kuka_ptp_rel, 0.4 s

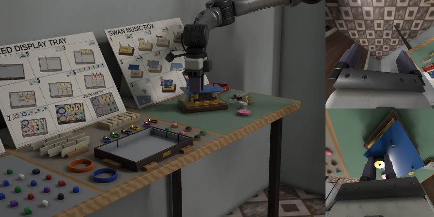R joints 45 73 -48 70 79 -84 96, 464 -656 83, 0 0 -100, -98 22 0, 23. L joints 88 10 -82 91 88 -97 81, 497 -47 232, 0 0 -100, 0 -100 0, 94. Torso joints 368. Base. Camera 1998 -544 479, -95 -14 -29, -14 99 -3

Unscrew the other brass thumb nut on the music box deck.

R: PTP_REL {A1 2.04, A2 0.48, A3 -3.05, A4 0.05, A5 1.01, A6 0.85, A7 -49.94}
R: GRIP(0.3)
L: PTP_REL {A1 0.05, A2 -0.01, A3 0.03, A4 -0.05, A5 0.03, A6 -0.04, A7 -0.04}
